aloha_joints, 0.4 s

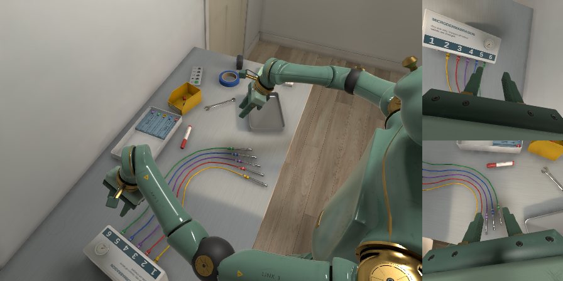R joints 45 54 -41 104 87 -90 38, 525 -296 252, 42 20 -88, 41 -91 -1, 40. L joints 72 14 -49 53 63 -113 -33, 667 254 280, 32 31 -89, 95 -11 31, 40. Torso joints 436. Base. Camera 235 481 1054, 31 -56 -77, -88 -47 -1
[1.249, 0.248, -0.852, 0.926, 1.108, -1.979, -0.577, 0.36, 0.794, 0.938, -0.714, 1.819, 1.524, -1.568, 0.669, 0.36, 0.436, 0.000, 0.000, 0.000]

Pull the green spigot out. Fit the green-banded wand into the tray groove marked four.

[1.242, 0.263, -0.819, 1.001, 1.120, -2.046, -0.535, 0.36, 0.813, 0.967, -0.722, 1.857, 1.532, -1.560, 0.688, 0.36, 0.395, 0.000, 0.000, 0.000]
